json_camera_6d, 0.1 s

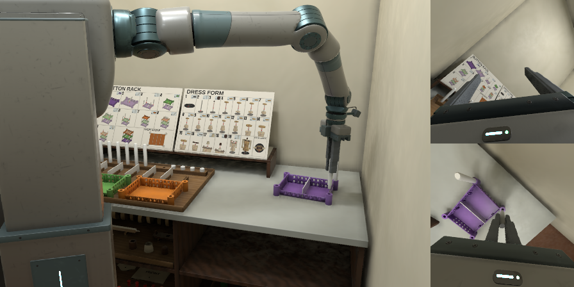R 412 88 1409, -1 96 28, 23 28 -93, 15. L -584 -145 1471, 37 -59 71, 38 -61 -70, 128. Base. Camera 624, 0 -96 -28
{"right": {"position": [0.412, 0.088, 1.409], "rotation": [0.973, -0.059, 0.223, 0.231, 0.276, -0.933], "gripper": 0.015}, "left": {"position": [-0.584, -0.145, 1.471], "rotation": [-0.850, -0.527, 0.000, 0.376, -0.607, -0.700], "gripper": 0.128}, "base": [0.000, 0.000, 0.000]}

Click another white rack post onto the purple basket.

{"right": {"position": [0.414, 0.089, 1.408], "rotation": [0.973, -0.062, 0.222, 0.231, 0.275, -0.933], "gripper": 0.000}, "left": {"position": [-0.584, -0.145, 1.470], "rotation": [-0.850, -0.526, 0.000, 0.376, -0.607, -0.700], "gripper": 0.128}, "base": [0.000, 0.000, 0.000]}
